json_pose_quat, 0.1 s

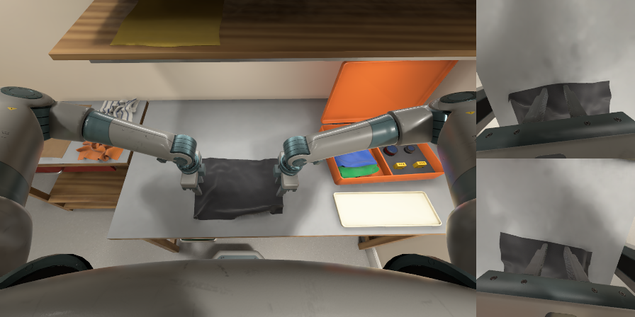R 434 -162 815, 0 2 -100, -100 1 0, 43. L 439 153 816, 0 -1 -100, 100 -1 0, 42. Base. Head 0 58. Camera 125 0 1537, 53 0 -85, 0 -100 0
{"right": {"position": [0.434, -0.162, 0.815], "rotation": [0.007, -0.703, 0.711, 0.007], "gripper": 0.043}, "left": {"position": [0.439, 0.153, 0.816], "rotation": [0.005, 0.711, 0.704, -0.004], "gripper": 0.042}, "base": [0.000, 0.000, 0.000], "head": [0.000, 1.014]}

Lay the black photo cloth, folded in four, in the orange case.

{"right": {"position": [0.434, -0.162, 0.812], "rotation": [0.006, -0.704, 0.710, 0.006]}, "left": {"position": [0.439, 0.153, 0.812], "rotation": [0.005, 0.711, 0.703, -0.004]}, "head": [-0.003, 1.013]}
